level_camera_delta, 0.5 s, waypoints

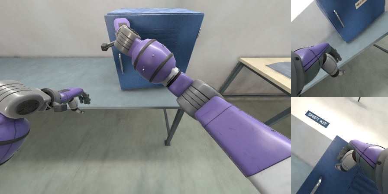R -125 136 565, -18 62 76, -15 -78 60, 15, tips 15 32 124, 21 62 126, 4 62 125, -12 62 122. L -278 344 283, 1 99 12, -6 12 -99, 33, tips 15 -23 124, 21 -71 125, 4 -72 125, -12 -72 121. Base. Head 0 45. Camera 1307, 0 71 71, 100 0 0

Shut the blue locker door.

R498500516500501501501t500500500i500500500m500502501 L500500500500500500499t500500500m500500500 B500500500
